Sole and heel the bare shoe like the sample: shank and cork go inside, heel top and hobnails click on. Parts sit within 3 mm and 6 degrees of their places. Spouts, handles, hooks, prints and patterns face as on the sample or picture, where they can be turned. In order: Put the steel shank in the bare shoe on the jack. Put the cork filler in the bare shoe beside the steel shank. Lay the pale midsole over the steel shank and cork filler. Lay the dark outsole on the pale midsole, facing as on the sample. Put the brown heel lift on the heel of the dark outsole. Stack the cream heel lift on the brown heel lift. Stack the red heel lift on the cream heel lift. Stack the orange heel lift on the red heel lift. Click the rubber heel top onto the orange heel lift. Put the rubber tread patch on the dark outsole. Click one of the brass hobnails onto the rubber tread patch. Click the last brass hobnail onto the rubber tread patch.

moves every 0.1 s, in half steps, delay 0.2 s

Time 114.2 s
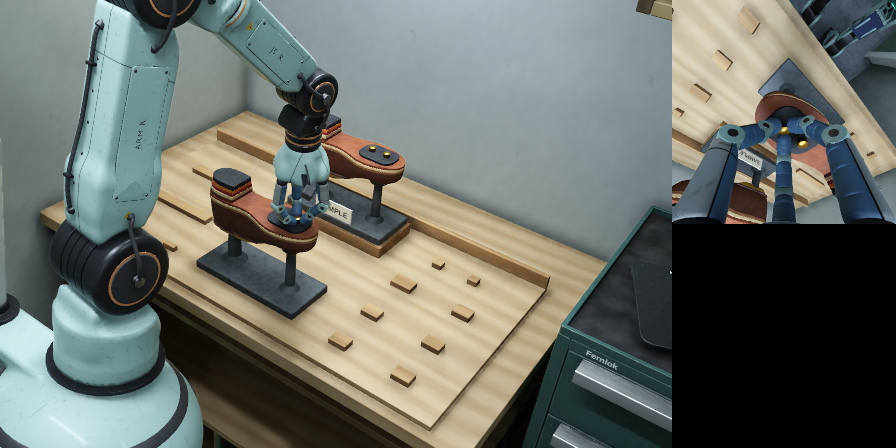C534 R498690531499600506407497537009t500488646i511506646m488507647e451574479

Rt500498500i502501500m498501500
Rt500496500i504502500m496502500
Rt500496500m496502500
Rt500496500
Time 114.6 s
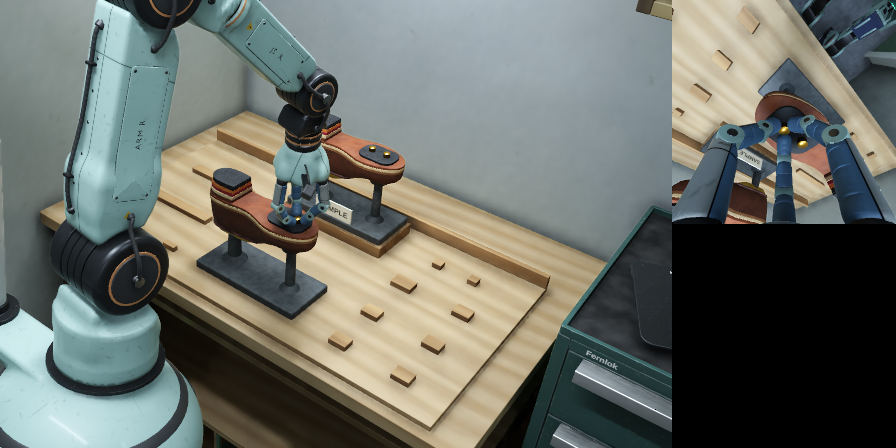C534 R498690531499600506407497537013t500486646i513507646m486508647e451574479

Ri502501500
Rt500498500i501501500
R500498500
R500492500
R500488500
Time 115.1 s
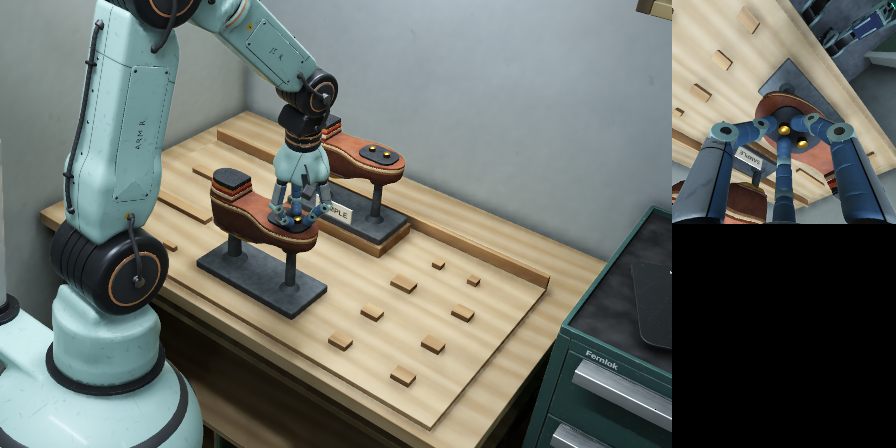C534 R498690531499600506407497537021t500482646i516509646m484509647e451574479

R500486500
R500490500
hold
hold
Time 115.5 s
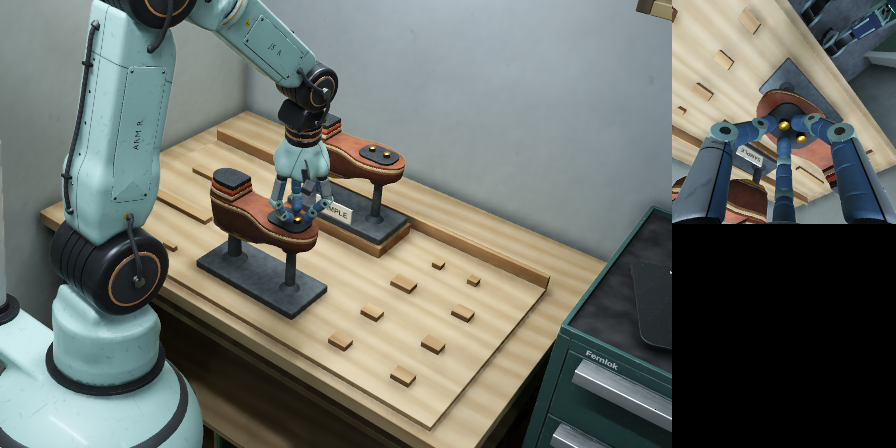C534 R498687531499600506407497537021t500481646i516509646m484510647e450573478

hold
R499500502494500498500
R498500503487500498500
R499500504
hold
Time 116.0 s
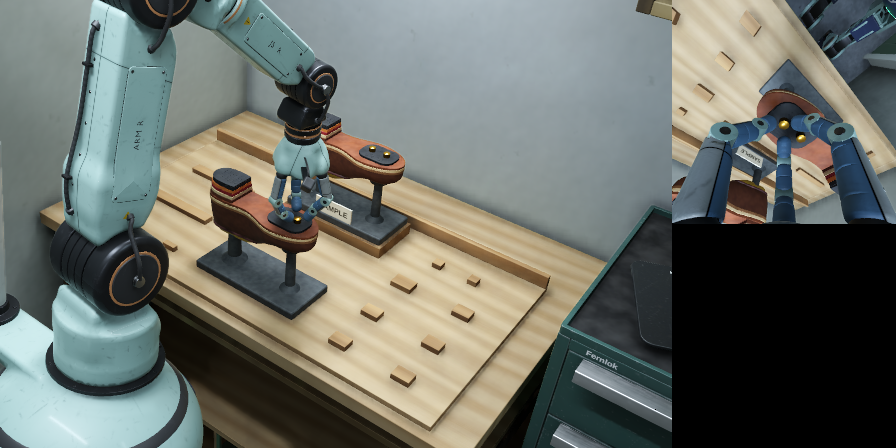C534 R498687531500600503407499537021t500481646i516509646m484510647e450573478

hold
hold
Rt500504501i497498501m505497500
hold
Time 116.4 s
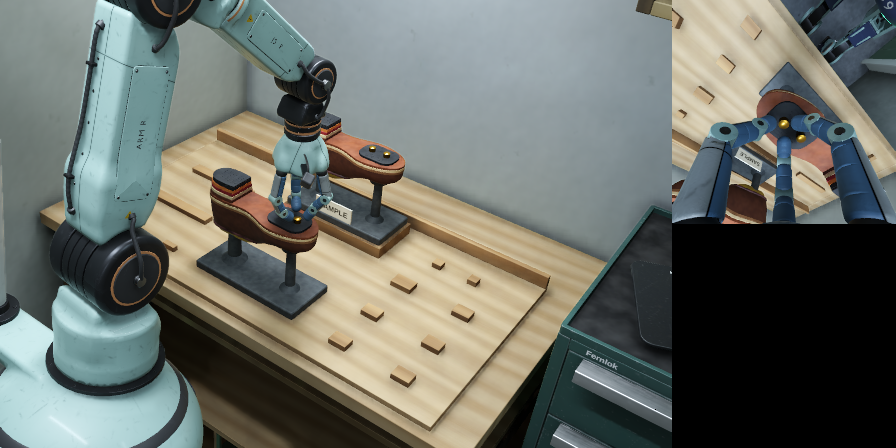C534 R498687532500600500407500537021t500481646i516509646m484510647e451574480

Rt500504500i496498500m506497499
Rt500506500i495497500m506497500
Rt500506500i495497500m505497500
Rt500505500i495498500m505497500
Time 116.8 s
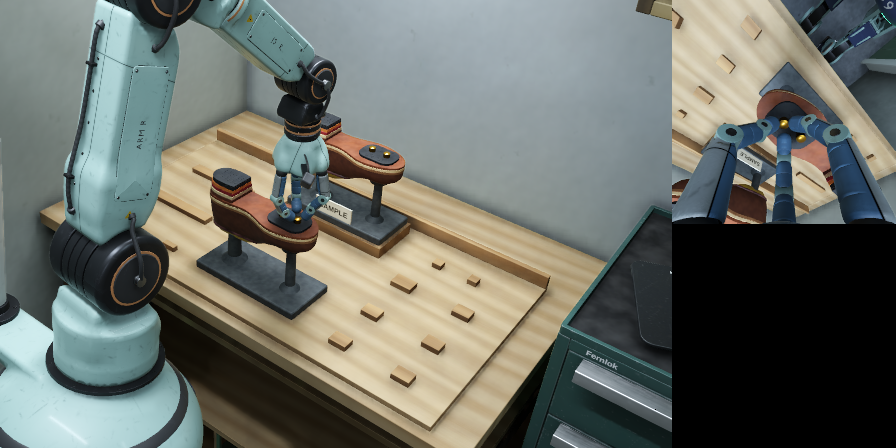C534 R498687532500600500407500537010t500486647i512507647m489506647e451574480

Rt500506499i495497499m506497499
Rt500506500i495497500
R500502500t500502499i498499499m503498498
Rt500504498i494497497m506496497
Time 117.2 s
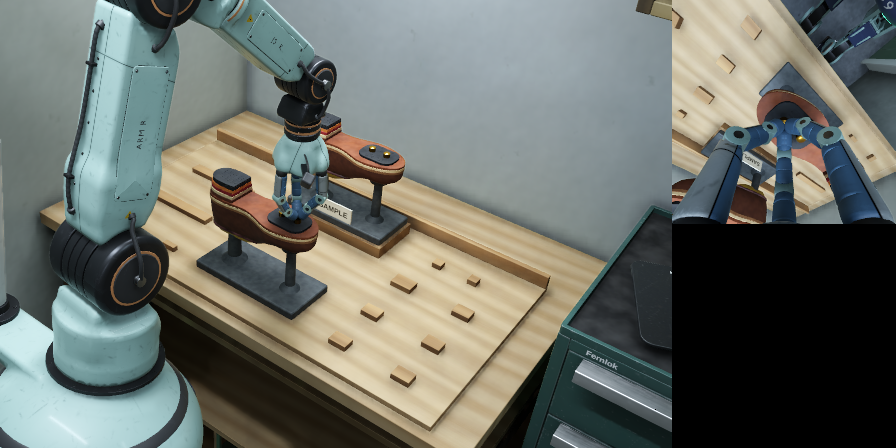C534 R498687532500600500407500537000t500492647i508504647m494504648e451574480

Rt500505497i493496496m507495496
hold
R500504500
R500510500
R500516500t500506497i492496496m509495495
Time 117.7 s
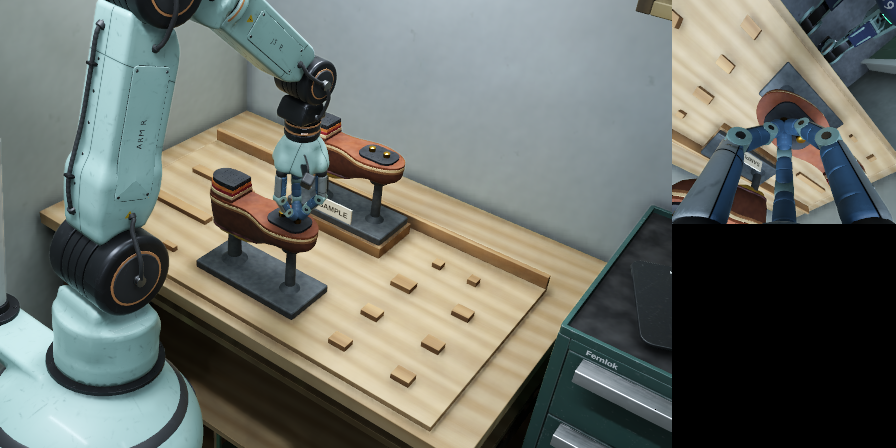C534 R498687532500600500407500537000t500493647i507504647m494504647e451574480

R500520500t500507497i491495496m510494495
R500524500
R500528500
R500530500i491495495
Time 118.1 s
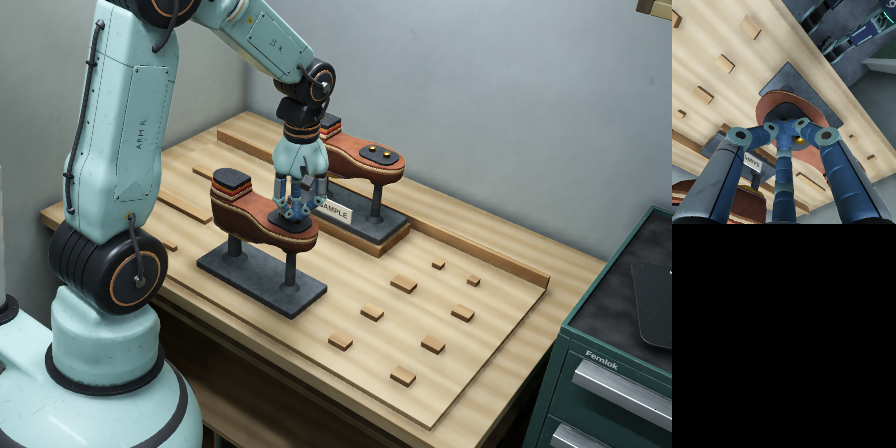C534 R498688532500600501407500537000t500493647i507504647m494504647e451574480

hold
hold
R498522499t500505498i493496496m508495495
R498516499t500497499i500500498m500499498
R500508500t500488500i508505500m491504499
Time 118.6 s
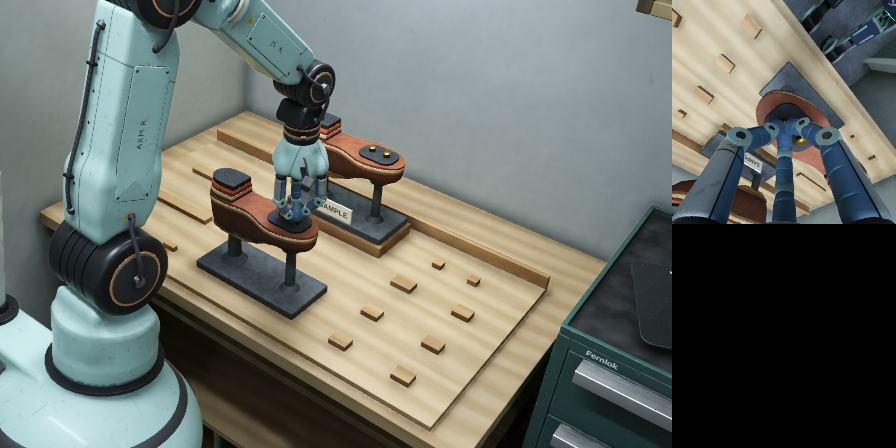C534 R498688532500600501407500537000t500494646i507504647m494504647e451574480

R500498500t500486500i511506500m488506499
R500488500t500486501i512507501m487507500
R498480499t500494501i507504501m492505501
R500486500i502502500m497502500
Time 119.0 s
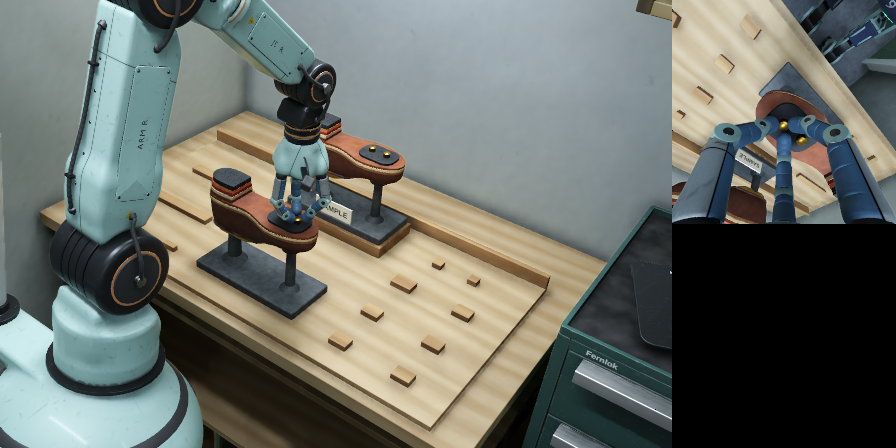C534 R498687532500600500407500537021t500480646i516509646m485509646e451574480

Rt500501500m500500501
hold
hold
R499470497t500494500i505503500m495503500
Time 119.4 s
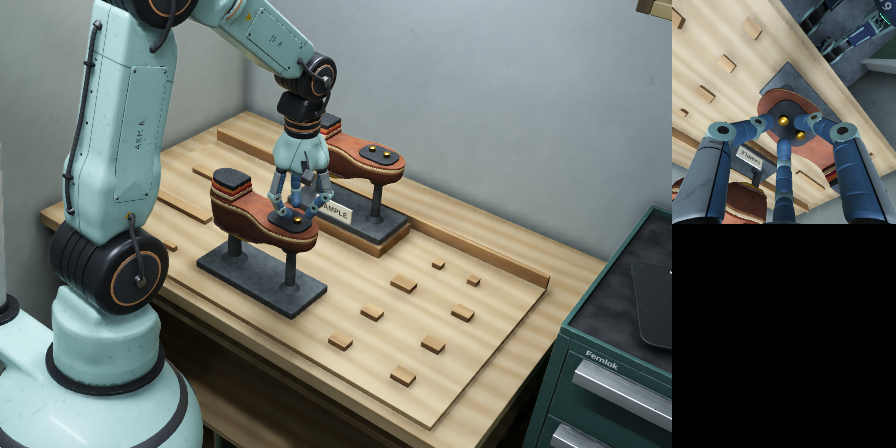C534 R498686532500600500407500537026t500479647i518511646m482511647e450573479

R499440497t500482500i516509500m484509500
R498422499t500479500i519510500m481511500
R497416498
R492416490
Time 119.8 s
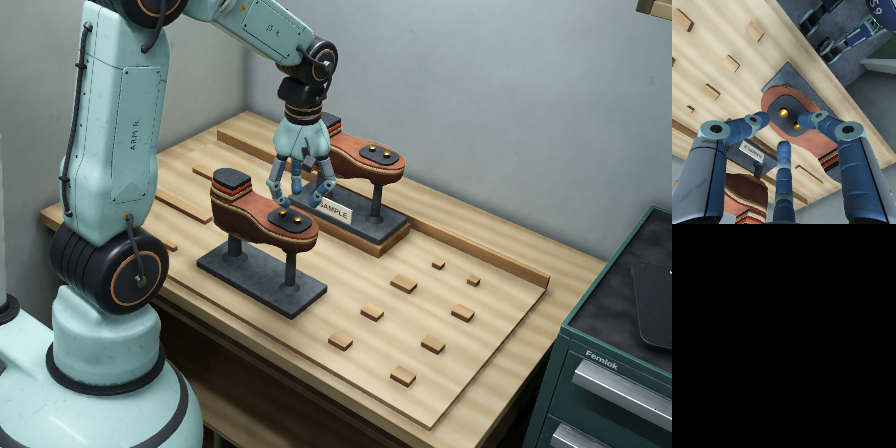C534 R498675531500600501407500537053t500464647i530517647m470517647e446572474

R487418484
R482430480
R480444479
R489468488
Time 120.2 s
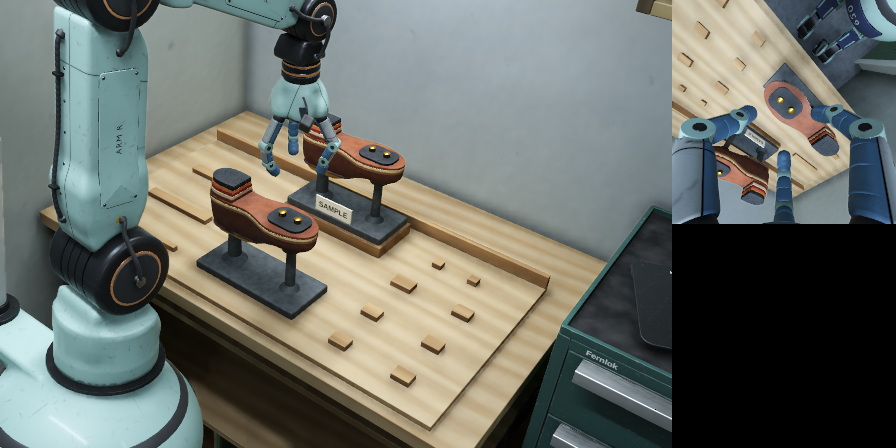C534 R495657528500600501407500537070t500457647i537521646m463522647e439571466

R498490496
hold
hold
hold
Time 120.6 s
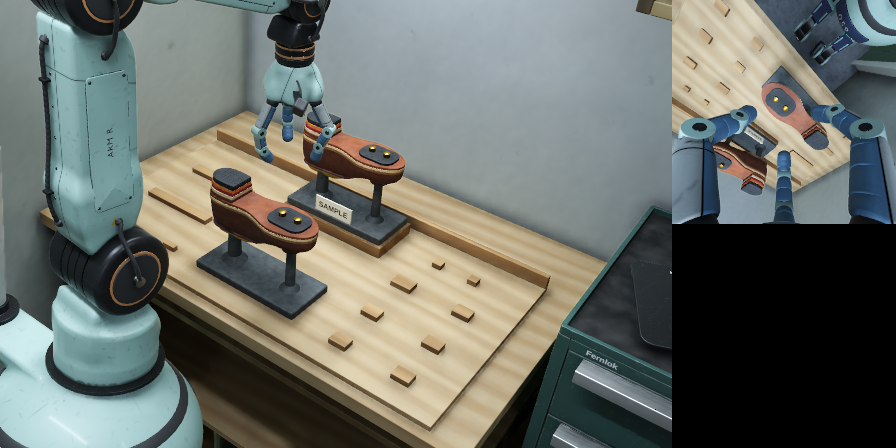C534 R494653527500600501407500537070t500457647i538521646m462522647e437571464

hold
hold
hold
hold
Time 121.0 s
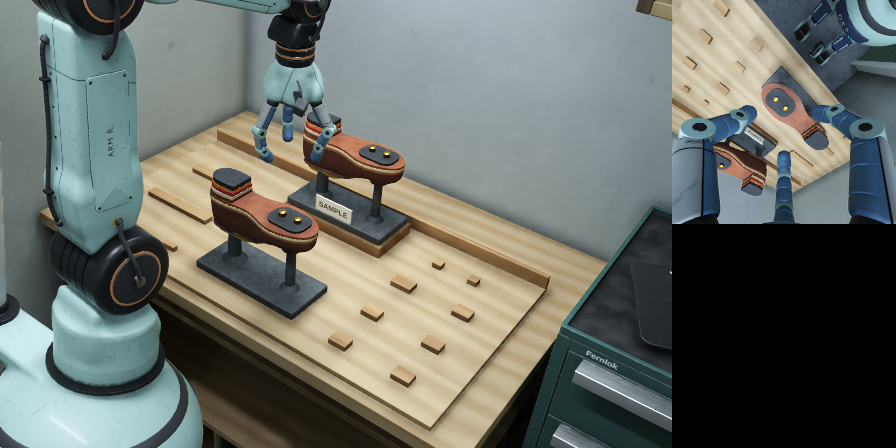C534 R494653527500600501407499537070t500457647i538521646m462522647e437571464

hold
hold
hold
hold
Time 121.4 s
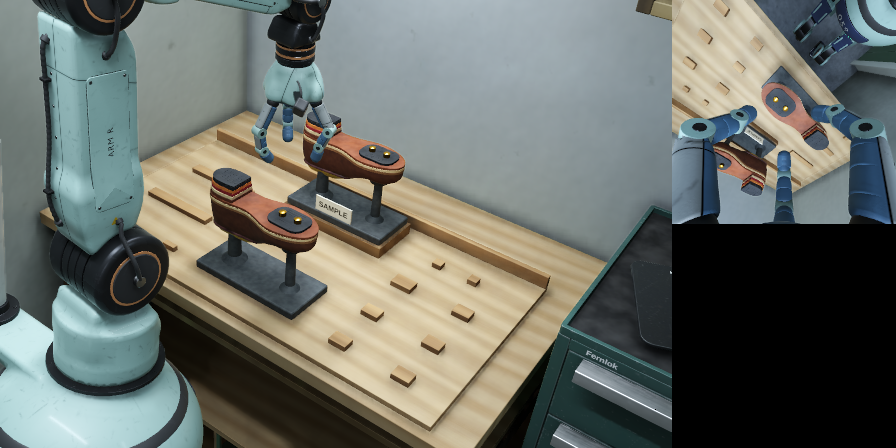C534 R494653527500600501407499537070t500457647i538521646m462522647e437571464

done
